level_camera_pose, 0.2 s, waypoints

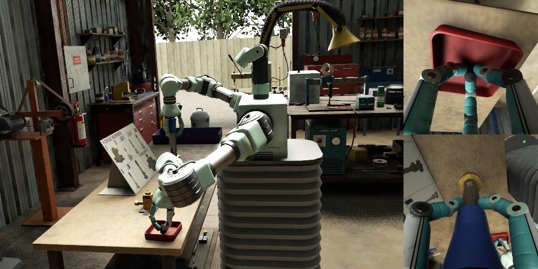R -159 389 1730, 0 100 0, 57 0 -82, 24, tips 0 -19 144, 18 10 144, -17 10 144. L -173 625 1259, -17 99 1, 47 9 -88, 12, tips 0 14 146, 13 -7 146, -12 -7 146. Base. Camera 653, -1 22 97, 100 5 0
R460597683500600500557500418024t500500500i500500500m500500500 L457656565483599501547509412012t500500500i500500500m500500500 B500500500

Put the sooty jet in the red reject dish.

R460597683500600500557499418009t500530481i465479469m536479469 L457656565483599501547509412000t501495498i492505496m506503497
